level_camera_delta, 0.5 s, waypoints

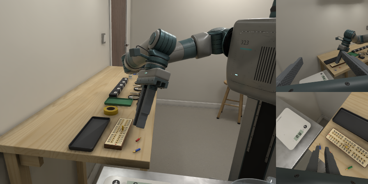R 12 269 502, -25 89 -37, -37 26 89, 17. L 248 53 246, -87 7 48, 48 1 88, 128. Camera 348, 1 32 95, 100 -3 0

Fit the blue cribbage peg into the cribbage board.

R507534477530468508500 L500500500500500500500
